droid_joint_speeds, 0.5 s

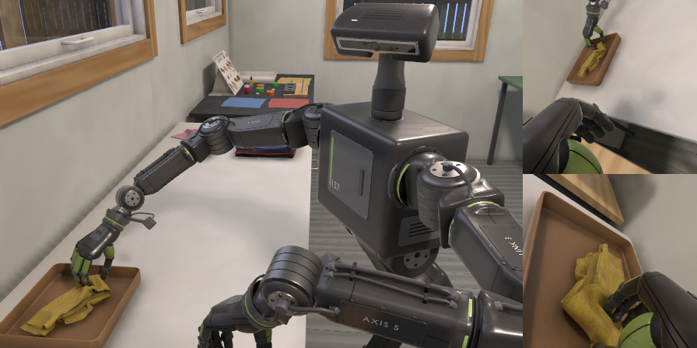R joints 74 49 -100 65 111 -21 -36, 625 -321 838, 18 -1 -98, 82 56 14, 33, tips 15 22 124, 21 71 125, 4 70 125, -13 67 122, -28 70 109. L joints 77 74 -75 116 103 -60 -30, 416 243 1010, 4 2 -100, -39 92 0, 63, tips 15 -8 124, 21 -86 125, 4 -86 125, -13 -86 122, -28 -88 109. Torso joints 450. Base. Camera 580 765 1534, -33 -87 -38, -94 35 0

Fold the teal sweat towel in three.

[0.04, 0.04, -0.02, 0.06, -0.04, 0.00, 0.05, 0.64, 0.001, 0.006, 0.000, 0.000, -0.002, 0.001, 0.000, -0.004, 0.000, 0.000, 0.005, 0.000, 0.000, 0.004, 0.000, 0.00, 0.00, 0.00, 0.00, 0.00, 0.00, 0.00, 0.34, 0.000, 0.000, 0.000, 0.000, 0.000, 0.000, 0.000, 0.000, 0.000, 0.000, 0.000, 0.000, 0.000, 0.000, 0.000, 0.000, 0.000, 0.000, 0.000]
